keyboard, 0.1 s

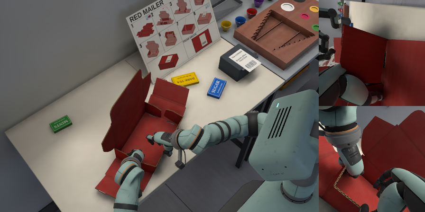R -17 1038 592, -17 98 10, -83 -19 53, 25, tips 16 13 90, 13 65 91, 5 37 63. L -124 1100 581, -50 79 35, -60 -2 -80, 0, tips 15 -29 105, 17 -39 104, 3 -38 103. Base. Camera 1116, -1 80 60, 100 1 0

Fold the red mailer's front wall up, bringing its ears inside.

R> d2 r7 w7 q4
